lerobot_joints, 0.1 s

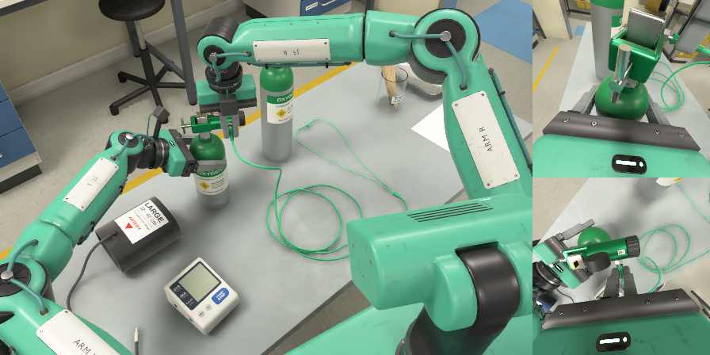R joints 126 9 -122 71 -48 82 68, 654 -28 1058, -1 0 -100, -33 -95 1, 9. L joints 95 28 -103 73 -19 48 -79, 712 -1 959, -1 -90 -44, -100 1 0, 81. Torso joints 525. Base. Camera -45 258 1744, 59 -31 -74, -48 -87 -2
{"right_j1.pos": 126.2, "right_j2.pos": 8.9, "right_j3.pos": -122.0, "right_j4.pos": 71.5, "right_j5.pos": -47.7, "right_j6.pos": 81.9, "right_j7.pos": 67.9, "right_grip.pos": 8, "left_j1.pos": 94.8, "left_j2.pos": 28.4, "left_j3.pos": -103.3, "left_j4.pos": 72.9, "left_j5.pos": -19.3, "left_j6.pos": 47.6, "left_j7.pos": -78.6, "left_grip.pos": 73, "t1.pos": 525.0, "forward.pos": 0.0, "left.pos": 0.0, "turn_left.pos": 0.0}

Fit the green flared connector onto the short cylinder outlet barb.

{"right_j1.pos": 125.2, "right_j2.pos": 8.1, "right_j3.pos": -122.2, "right_j4.pos": 68.9, "right_j5.pos": -48.4, "right_j6.pos": 82.0, "right_j7.pos": 66.8, "right_grip.pos": 0, "left_j1.pos": 94.3, "left_j2.pos": 28.5, "left_j3.pos": -102.7, "left_j4.pos": 73.2, "left_j5.pos": -20.3, "left_j6.pos": 49.5, "left_j7.pos": -81.9, "left_grip.pos": 54, "t1.pos": 524.9, "forward.pos": -0.1, "left.pos": 0.0, "turn_left.pos": 0.0}
